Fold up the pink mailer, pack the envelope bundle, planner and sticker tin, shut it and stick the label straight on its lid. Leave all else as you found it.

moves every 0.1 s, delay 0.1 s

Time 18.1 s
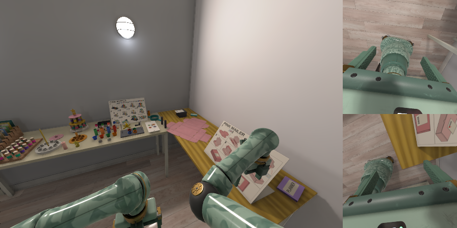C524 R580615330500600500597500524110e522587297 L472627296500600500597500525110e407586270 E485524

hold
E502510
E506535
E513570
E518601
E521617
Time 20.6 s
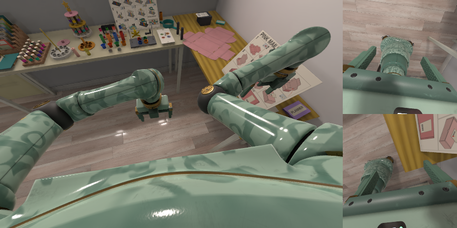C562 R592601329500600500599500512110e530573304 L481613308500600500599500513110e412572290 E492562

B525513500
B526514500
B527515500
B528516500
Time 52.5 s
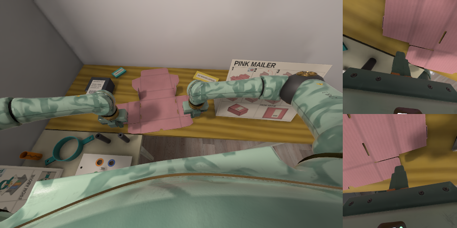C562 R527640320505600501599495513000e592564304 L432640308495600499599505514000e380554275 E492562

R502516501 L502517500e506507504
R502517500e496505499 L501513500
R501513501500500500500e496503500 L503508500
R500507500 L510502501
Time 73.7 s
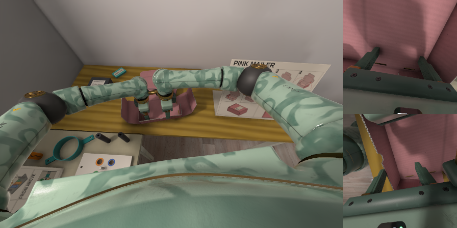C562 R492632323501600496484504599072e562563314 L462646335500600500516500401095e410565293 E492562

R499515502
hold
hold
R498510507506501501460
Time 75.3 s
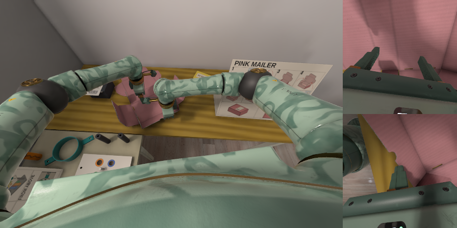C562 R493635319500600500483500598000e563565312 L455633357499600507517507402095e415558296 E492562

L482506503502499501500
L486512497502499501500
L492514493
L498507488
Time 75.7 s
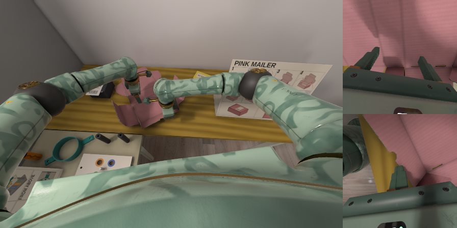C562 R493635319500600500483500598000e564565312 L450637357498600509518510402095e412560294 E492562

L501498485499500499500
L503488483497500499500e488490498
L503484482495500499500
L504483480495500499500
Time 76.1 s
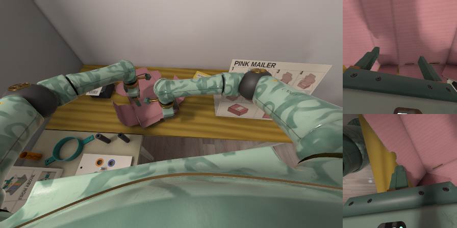C562 R493635319500600500483500598000e563566312 L450634350499600506518506402095e407558293 E492562

L504486478495500499500
L505489476495500499500
L505492474494500499500
L505497473494500500500
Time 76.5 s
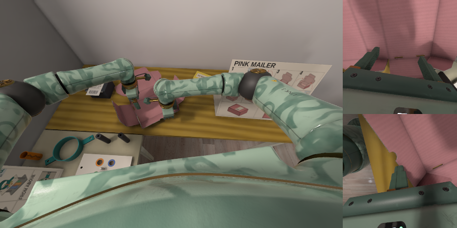C562 R493635319500600500483500598000e563566312 L452629341501600500518499402095e402555292 E492562

L505501474495500500500
L505505474496500499500
L504507476
L503505485
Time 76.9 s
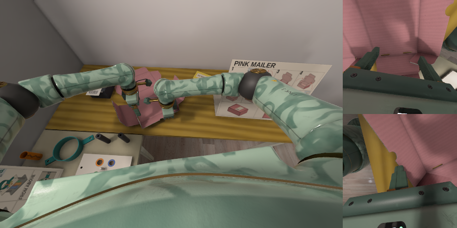C562 R493635319500600500483500598000e563566312 L454631330501600494518494402095e399556290 E492562

hold
L500500499499500500500
hold
R500500499
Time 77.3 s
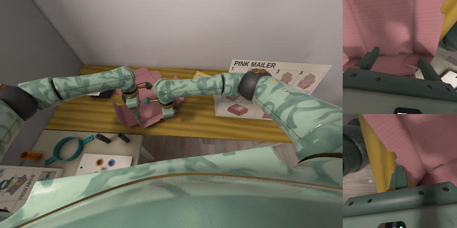C562 R493635319500600500483500598000e563566312 L454631329501600493518493402095e399556290 E492562

hold
hold
R500497500500500500540 L501500500501500500488
R500491500500500500540 L502501500502500500500
R500474500500500501540 L502502500502500501500
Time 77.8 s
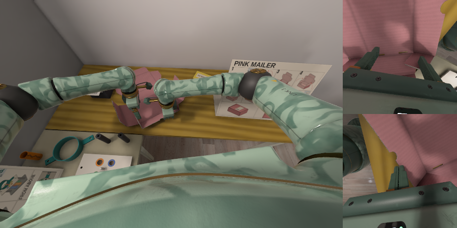C562 R493635319500600500483500598030e564565312 L454631329501600494518494402083e399556290 E492562

R501459500501500501540 L502502500
R505458503502501500500 L501501500501500500500
R510467507504501500500
R517476514506501500500
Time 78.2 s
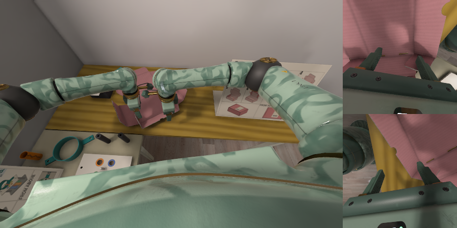C562 R494620320499600502483498599080e567555316 L455632329501600496518496402083e399557290 E492562

R525483520507501501500
R534487527508502501500
R540489532509502501500
R543490535510502501500e541498488
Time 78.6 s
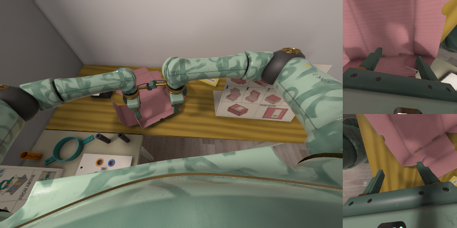C562 R506613329498599513486487598080e580551314 L455632329501600496518496402083e399557290 E492562

R543490535510502502500
R542490534510502502500
R540491532510502501500
R531497524508502500500
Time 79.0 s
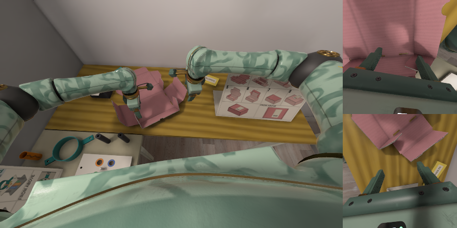C562 R523609344496596527489472595080e596550307 L455632329501600496518496402083e399556289 E492562

R520505516506501500500
R509518509
R502526504
R499519501
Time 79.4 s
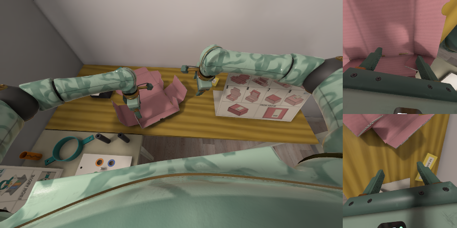C562 R531613350496594534490466594080e599553304 L455632329501600496518496402083e399556290 E492562

R499507499
hold
hold
hold
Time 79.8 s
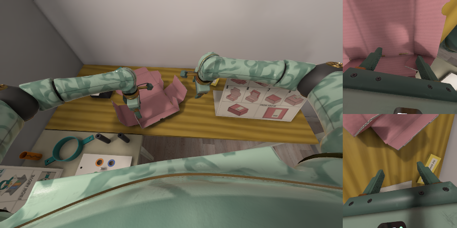C562 R530617350496594534490466594080e599554304 L455632329501600496518496402083e399556290 E492562

hold
R494498487500500500465 L499499507501494500512
R488497474499500500500 L498498514501487501500
R484496467 L498501516502485501500
R484496467499500500500 L498506513502486501500
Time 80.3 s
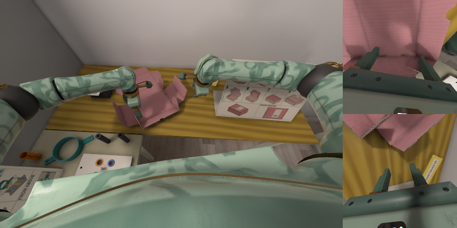C562 R527616343496594533490467594045e598554305 L454632333501600497529497404095e401556291 E492562

R484496466498500500500 L499512509502486500500
R484496466 L499516504501486500500
R484496467 L500522501501490500500
R483497468498499499500 L500526500
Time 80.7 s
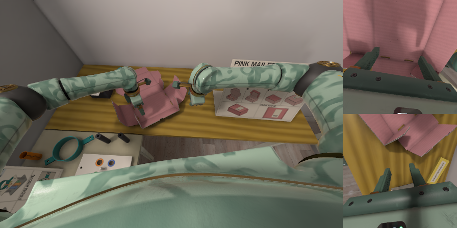C562 R521614330496595532490468594045e594555307 L454637336501600499547499412095e403560291 E492562

R480497470 L500524500
R477498472498500500500 L500517500
R474498476 L502509500501504500500
R472499480498500500500 L505504499500509500500
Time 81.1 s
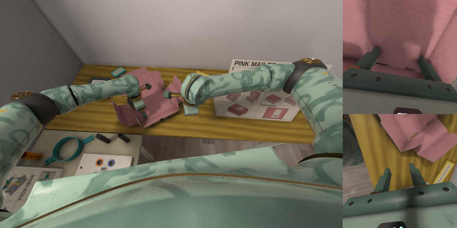C562 R512613318496595530490470595045e584556311 L454646336500600500549500413095e405564290 E492562

R470501485 L507503499499511500500
R470503489 L508503499500511500500
R474505491499500500500 L508503499500512499500
R478508493 L508503499499512499500
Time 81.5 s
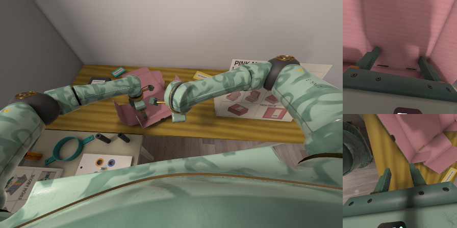C562 R500614312497596528490471595045e570557315 L456646337500600500535500406095e407564291 E492562

R483513495499499500500 L509503499499512500500
R487517496499499500500 L509503499499512500500
R491523497 L510503499499512499500
R494526498499500500500 L509503499500511499500
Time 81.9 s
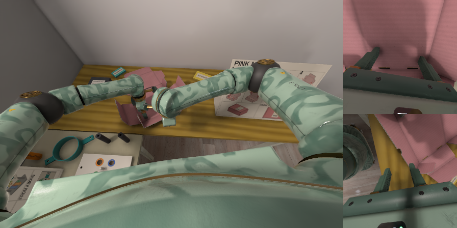C562 R493620310497596527489473596045e564562314 L459646337499600500520500402095e410565292 E492562

R498518499 L507503498499507500500
L503503499499503500500
R500500501
hold
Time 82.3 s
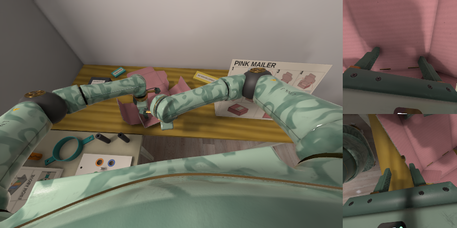C562 R492626309497596526489474596045e563565312 L461646337500600500513500401095e411565292 E492562

R501500502500499500500 L501504498
R505502508500493500500 L501505498
R509505516500486500500 L501507498
R511507520499483500500 L501509498
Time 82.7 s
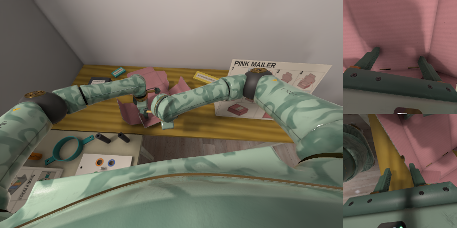C562 R493627312496596526483474595045e567565312 L461646337500600500513500401095e411565292 E492562

R512507520499483500500 L501511498
R511509520500485500500
R509513519500488500500
R505522516
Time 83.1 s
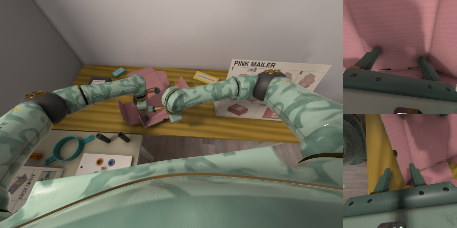C562 R498630320490597524461474589045e575566311 L461646338500600500513500401095e411565292 E492562

R501528513500498500500
R496520513
R493506515
R492495517
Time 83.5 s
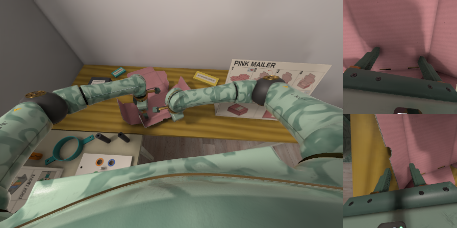C562 R497639325489597523458475587045e573569309 L461646337500600500513500401095e411565292 E492562

R493491516
R493490516
R492491517
R492492517498500500500
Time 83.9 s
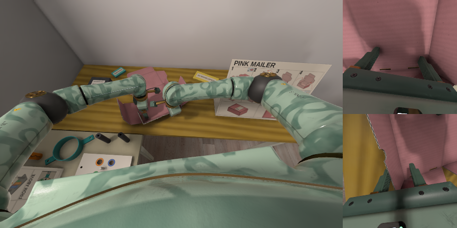C562 R495635331489597523458475587045e570566311 L461646338500600500513500401095e411565292 E492562

R492495517496500499500
R493498516493500497500
R493500516490500495500
R493502515487500493500
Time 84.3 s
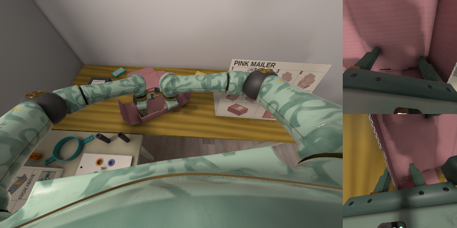C562 R492634338492599515458483589046e563564313 L461646338500600500513500401095e411565293 E492562

R494502512486500493500
R497502503491501496500
R501501494
R504501488
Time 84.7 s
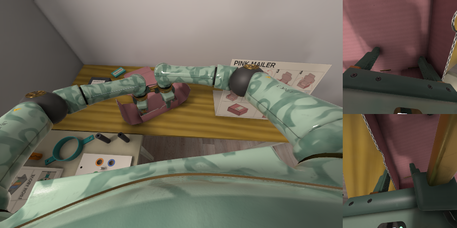C562 R491635340501600499457501590045e556563314 L461646338500600500514500401095e411565292 E492562

R505502487
R503501492
R501501497
hold
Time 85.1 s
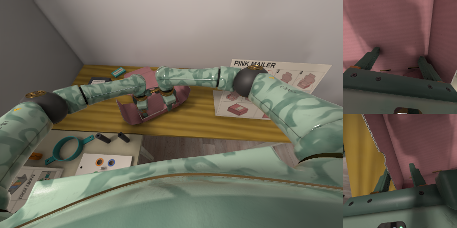C562 R493635336500600500457500590045e560564314 L461646338500600500514500401095e411565292 E492562

hold
hold
R500500500500498500460
R501500499500497500460
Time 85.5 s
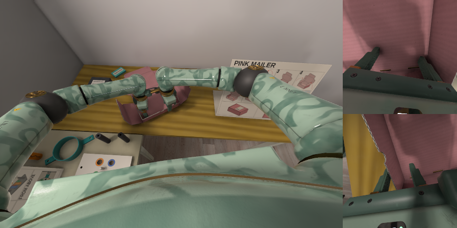C562 R493635335500600500457500590043e560564314 L461646338500600500514500401095e411565292 E492562

R502501499500496500472
R502501499500497500500
hold
hold
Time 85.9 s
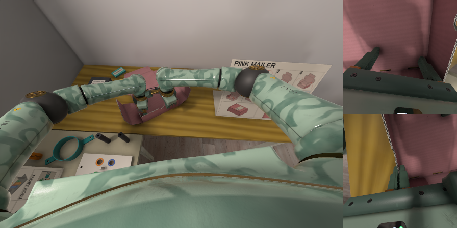C562 R493635334499600500452499588002e561564313 L461646338500600500514500401095e411565292 E492562

hold
L501494496e496493501
R501501500 L501476496e490483503
R501501496499502500500 L500459500e487476505
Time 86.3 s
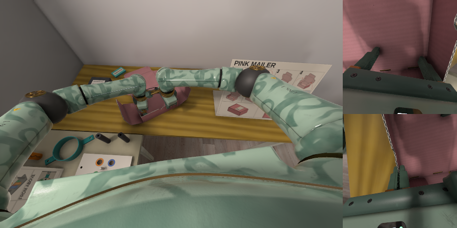C562 R493635334500600500452499588002e561563313 L461644336500600499513499401095e409562293 E492562

R502501490499505500500 L499456500501501500500e487475504
R502501487499507500500 L499463502
R501501487499508500500 L498471505502501500500
R500501487499508500500 L496480511502500500500
